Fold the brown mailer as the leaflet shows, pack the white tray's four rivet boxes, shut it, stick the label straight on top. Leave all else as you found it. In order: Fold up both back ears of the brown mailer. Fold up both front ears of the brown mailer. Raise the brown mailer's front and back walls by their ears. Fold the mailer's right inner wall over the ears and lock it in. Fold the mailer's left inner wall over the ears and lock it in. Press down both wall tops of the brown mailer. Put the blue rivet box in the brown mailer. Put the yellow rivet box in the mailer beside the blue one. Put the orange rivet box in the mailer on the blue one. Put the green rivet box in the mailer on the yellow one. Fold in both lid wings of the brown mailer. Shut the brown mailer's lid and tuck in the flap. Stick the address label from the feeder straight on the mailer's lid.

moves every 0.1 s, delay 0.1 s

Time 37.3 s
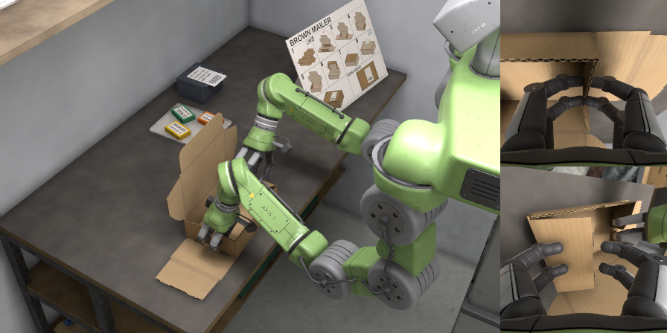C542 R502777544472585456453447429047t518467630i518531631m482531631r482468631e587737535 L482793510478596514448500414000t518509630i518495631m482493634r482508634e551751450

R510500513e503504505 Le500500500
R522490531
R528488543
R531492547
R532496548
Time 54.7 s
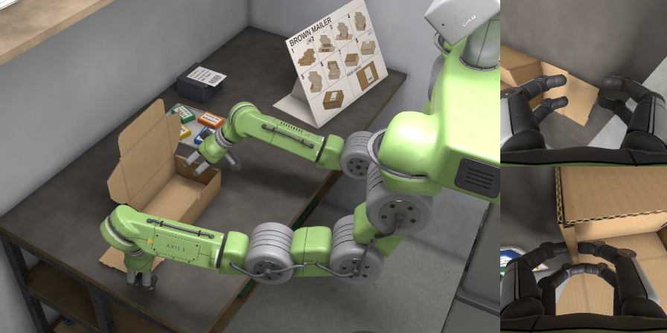C542 R464786572439578515458484411005t519477631i518498629m482506632r482496632e575748539 L445790485510593536476538411046t519531630i518469631m482469631r482531631e515736449

R510504494499502500500 L505500496500501500500 B510490508
R510504494 L504500496500502500500 B510489508
R511504494499502499500t499514493i501480481 L505499496500502500500 B510488508
R512504494 L506499495500502500500 B511488509
R512504494499502500500 L506499495500502500500 B511488509
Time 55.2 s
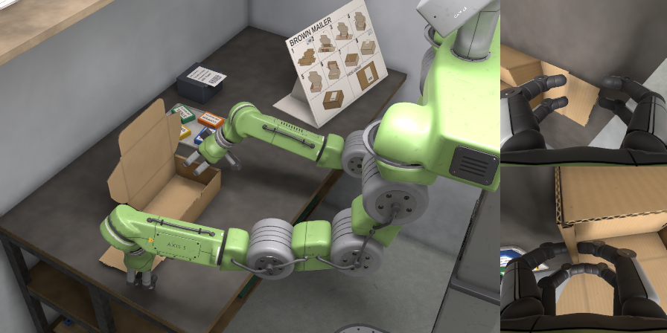C542 R464786572439578515458484411005t519477631i518498629m482506632r482496632e576750543 L445790486510593537476538411046t519531630i518469631m482469631r482531631e516737452

R512504493499502500500 L505499495500502500500 B511488509
R512504493499502500500 L505500495500502500500 B511488509
R512504493499502499500 L506500495500502500500 B512488510
R512504493499502499500 L506499495500502500500 B512487510
R512504493499502500500 L505499495500502500500 B512487510
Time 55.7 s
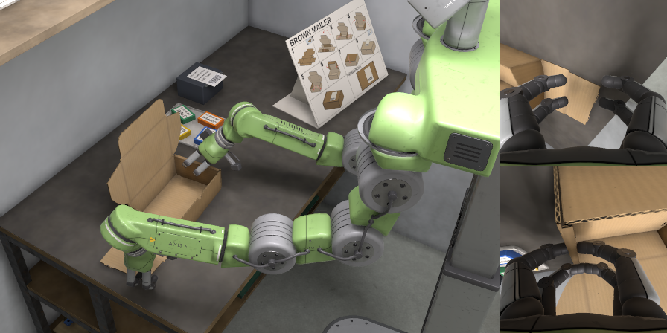C542 R464786572439578515458484411005t518477631i518497629m482506632r482496632e577753549 L445790486509593537476538411046t519531630i518469631m482469631r482531631e516737457

R513504494499502500500 L506500495500502500500 B512487509
R512504494 L506499495499502500500 B511488509
R512504493499502499500 L505499495499502500500 B511488509
R512504493 L505499495500502500500 B511488509
R511504493499502500500 L505500495 B511488509
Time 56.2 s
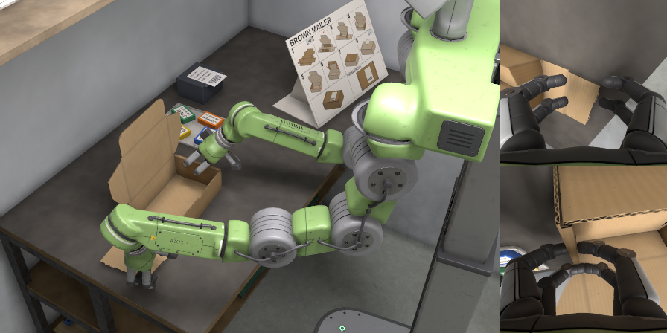C542 R464786572439578515458484411004t518477631i518497629m482506632r482496632e577754554 L445790486509593536476537411046t519531630i518469631m482469631r482531631e516738461

R511504494 L505500496500502500500 B510489509
R510504495499502499500 L505499496 B510490508
R510504494 L505499496500502500500 B510490508
R509504494499501500500 L504500496 B509490507
R509503495499501500500 L504500496500501500500 B508491507
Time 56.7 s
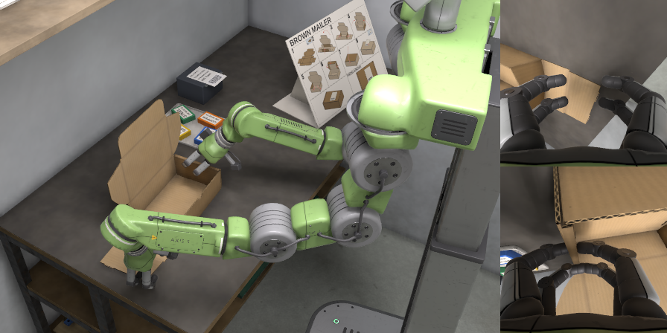C542 R464786572438577515458484411005t518477631i518497629m482506632r482496632e577755560 L445790486509593537476538411046t519531630i518469631m482469631r482531631e516738466

R509503496499502500500i500480480 L504499496500501500500 B508492506
R508504496 L504499497500501500500 B507492506
R507504496 L503499498500501500500 B507493505
R507503497499501499500 L503499498500501500500 B506494505
R506503498 L503500498 B505494504
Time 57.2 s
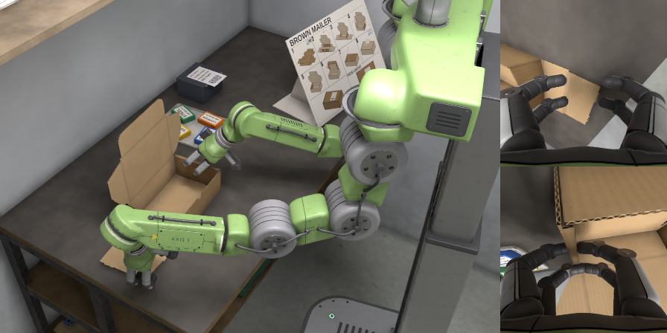C542 R464786572439577515458484411004t518477631i518497629m482506632r482496632e577756564 L445790486509593537476538411046t519531630i518469631m482469631r482531631e516738468

R505504498 L503500498500501499500 B504495504
R505503498500501500500 L503499499 B504496503
R504503498 L502499499 B503497502
R503503499 B502498502
hold
